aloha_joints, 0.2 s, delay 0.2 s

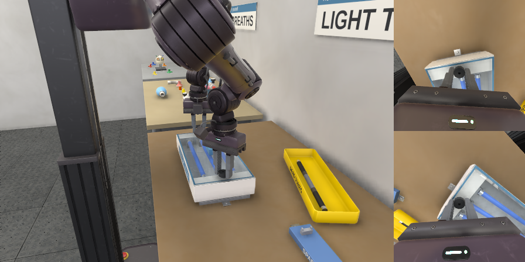R joints 28 52 -75 106 -59 -42 87, 292 -199 87, 0 0 -100, -63 78 0, 26. L joints 56 38 -108 104 -56 -35 43, 291 130 86, 0 0 -100, 96 -29 0, 26. Torso joints 944. Base. Camera 98 -844 483, 17 91 -38, 98 -20 -3
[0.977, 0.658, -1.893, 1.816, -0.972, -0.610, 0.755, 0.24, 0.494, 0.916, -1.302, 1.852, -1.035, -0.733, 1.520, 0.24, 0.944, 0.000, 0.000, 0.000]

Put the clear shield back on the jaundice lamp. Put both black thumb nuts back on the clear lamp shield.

[1.124, 0.595, -2.088, 1.824, -0.883, -0.537, -0.007, 0.00, 0.373, 0.900, -1.151, 1.846, -1.064, -0.769, 2.302, 0.00, 0.944, 0.000, 0.000, 0.000]
